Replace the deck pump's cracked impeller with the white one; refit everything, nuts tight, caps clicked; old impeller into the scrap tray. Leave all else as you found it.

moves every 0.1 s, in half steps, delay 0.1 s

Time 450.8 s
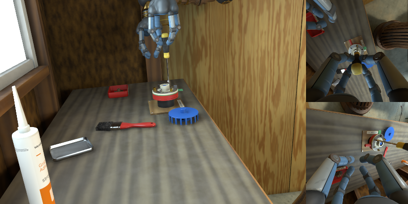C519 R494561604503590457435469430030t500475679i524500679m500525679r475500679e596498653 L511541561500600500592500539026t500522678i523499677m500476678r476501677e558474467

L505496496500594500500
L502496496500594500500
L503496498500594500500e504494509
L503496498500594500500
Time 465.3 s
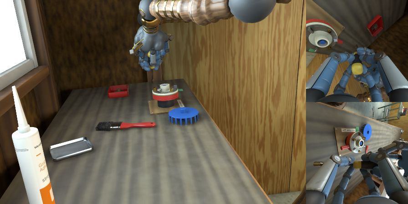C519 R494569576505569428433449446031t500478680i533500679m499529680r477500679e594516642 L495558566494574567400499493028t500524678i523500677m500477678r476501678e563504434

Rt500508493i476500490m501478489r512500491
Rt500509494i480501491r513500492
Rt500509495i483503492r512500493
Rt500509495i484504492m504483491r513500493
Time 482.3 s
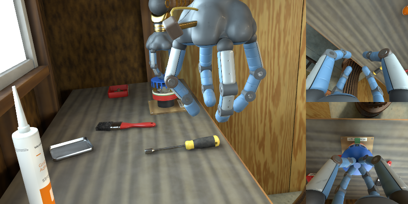C519 R506575551500600500436499423018t500482678i519500678m500519678r482500677e570499634 L526546370500600500400500493056t500538679i537500679m500462679r462500679e625474336

R503506500
R503508500
R503506500
hold
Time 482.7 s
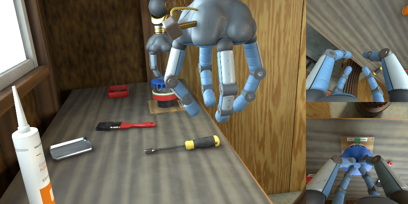C519 R506577551500600500436500423018t500482678i519500678m500519678r482500677e571500634 L526546370500600500400500493056t500538679i537500679m500462679r462500679e625474336

hold
R503508500
R503518500t500519488i472501482m501472482r525499484
R503518500t501524484i465500476m501465475r532499478
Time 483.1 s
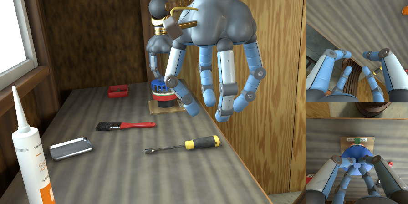C519 R506579551500600500436499423017t500482677i519500678m500519678r482500677e571501634 L526546370500600500400500493056t500538679i537500679m500462679r462500679e625474336

R501510502t501525484i465500475r533499477
R501508502m501465475
R503510500t501528480i461500470m501460469r537499472
R501514502t501531477i457500465m501456464r541499467
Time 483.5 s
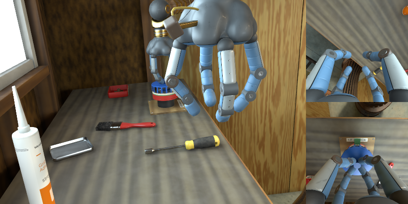C519 R506580551500600500436499423017t500482677i519500677m500519678r482500677e571501634 L526546370500600500400500493056t500538679i537500679m500462679r462500679e625474336

R501518502t501533474i454500460m501453459r545499462
R501522502t500533475i453500459m500453459r546500459
R501524502
Rr546500460
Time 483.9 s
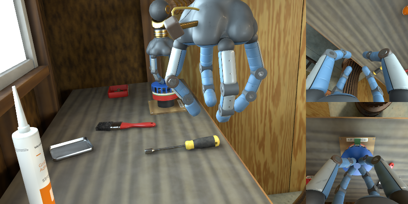C519 R506580551499600500436499423016t500483677i518500677m500519677r482500677e571502633 L526546370500600500400500493056t500538679i537500679m500462679r462500679e625474336

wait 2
R503516500
R503508500
R503502500
R503498500
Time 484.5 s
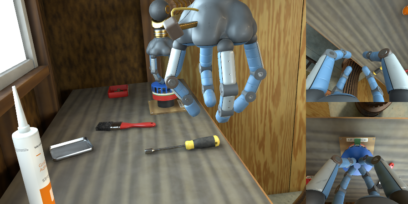C519 R506580551500600500436500423016t500483677i518500677m500519677r482500677e571502633 L526546370500600500400500493056t500538679i537500679m500462679r462500679e625474336

R503494500
R503492500
hold
hold
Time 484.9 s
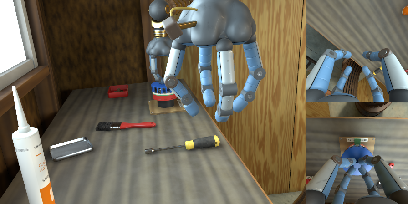C519 R506580551500600500436499423016t500483677i518500677m500519677r482500677e571502633 L526546370500600500400500493056t500538679i537500679m500462679r462500679e626474336

R503498500
hold
hold
hold
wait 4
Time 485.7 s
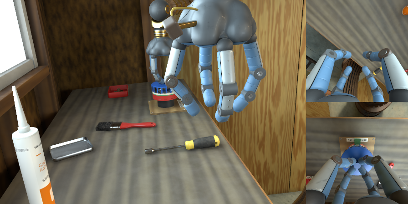C519 R506580551500600499436499423018t500482677i519500678m500519678r481500677e571502634 L526546370500600500400500493056t500538679i537500679m500462679r462500679e625474336

Rt500524484i465500474m500464474r535500474
Rt500507496i488500494m500488494r511500494
Rt500499500i501500500m500501500r499500500
Rt500499500r499500500
Rt500499499i501500499m500501499r499500499
Rt500499499i501500499m500501499r499500499
Rt500494500i506500500m500506500r494500500
Rt500489501i510500501m500510501r490500501
Rt500491501
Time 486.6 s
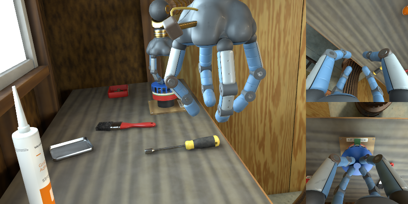C519 R506580551500600500436499423028t500477677i524500677m500524677r477500677e571502633 L526546370500600500400500493056t500538679i537500679m500462679r462500679e625474336

Rt500494502i505500501m500505501
R501500502t500497502r498500501
Rt500498501i499500500m500499500r501500500
Rt500504498i492500497m500492497r508500497
Rt500508496i487500494m500486494r514500494
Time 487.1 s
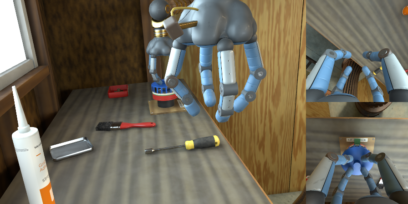C519 R506580551500600500436500423038t500470678i528500678m500528678r472500678e571502633 L526546370500600500400500493056t500538679i537500679m500462679r462500679e625474336

Rt500499501i503500501m500502501r497500501
R503494500
R503476500m500510504
R504456502t500494501i507500502m500507502r493500502
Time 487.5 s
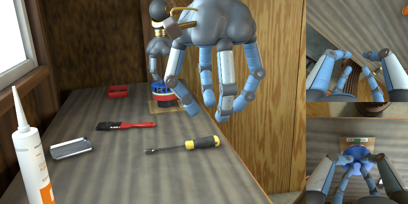C519 R506579551500600500436500423038t500470678i529500678m500528678r471500678e571502633 L526546370500600500400500493056t500538679i537500679m500462679r462500679e625474336

R504444505t500491501i510500501m500510501r490500501
R507442512t500492500
R512434526t500495500e504466519
R518430539e515460531
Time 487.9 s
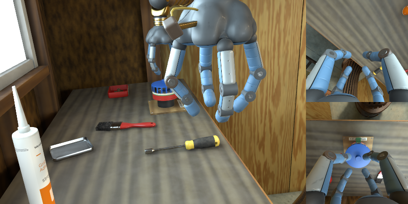C519 R507567553499600500436499423057t500462679i538500679m500538679r462500679e571497636 L526546370500600500400500493056t500538679i537500679m500462679r462500679e625474336

R523434555e528464539
R528442566e538470542
R532454574e546476543
R530468572e548482539
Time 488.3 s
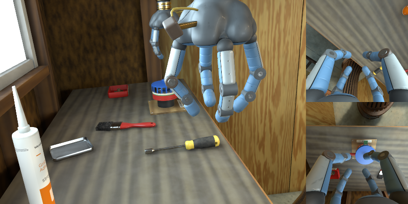C519 R513552567499600499436499423059t500461679i540500679m500539679r461500679e582488647 L526546370500600500400500493056t500538679i537500679m500462679r462500679e625474336

R524486559e538488529
R518498541e525494517
R510502520e508500504
hold
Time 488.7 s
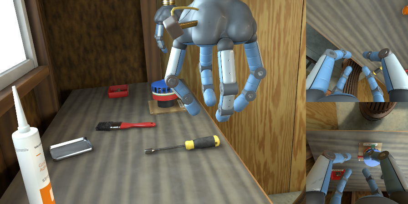C519 R517551577499600499436499423059t500461679i540500679m500539679r460500679e589487653 L526546370500600500400500493056t500538679i537500679m500462679r462500679e625474336

hold
hold
hold
hold
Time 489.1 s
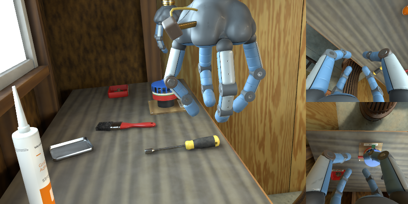C519 R517551577500600500436500423059t500461679i540500679m500539679r460500679e589487653 L526546370500600500400500493056t500538679i537500679m500462679r462500679e625474336

hold
hold
hold
hold
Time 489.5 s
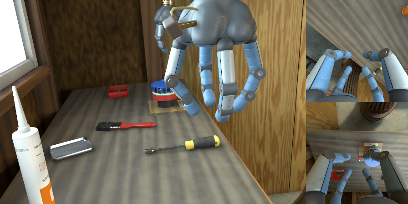C519 R517551577500600500436500423059t500461679i540500679m500539679r460500679e589487653 L526546370500600500400500493056t500538679i537500679m500462679r462500679e625474336

hold
hold
hold
hold
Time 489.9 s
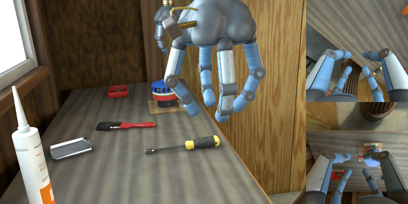C519 R517551577500600500436500423059t500461679i540500679m500539679r460500679e589487653 L526546370500600500400500493056t500538679i537500679m500462679r462500679e625474336

done
